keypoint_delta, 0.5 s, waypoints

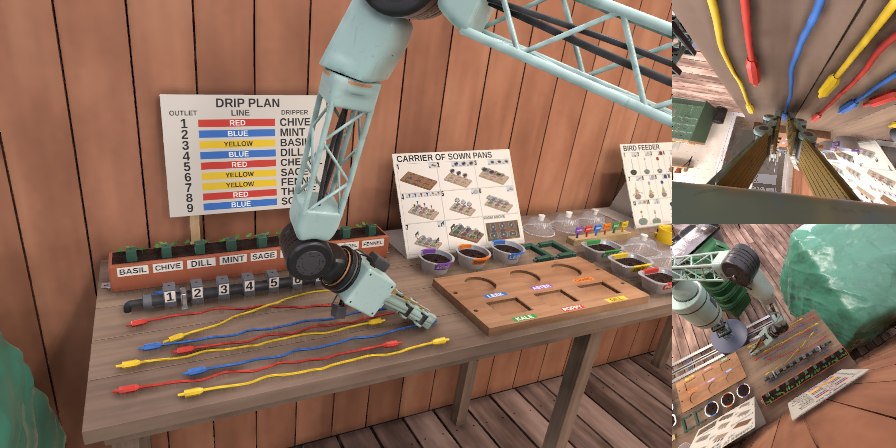R 221 574 891, 75 58 32, -39 0 92, 11. Base. Camera 602, 2 38 92, 100 -6 0

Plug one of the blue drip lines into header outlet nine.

R493459511484507525494501505 B500500500
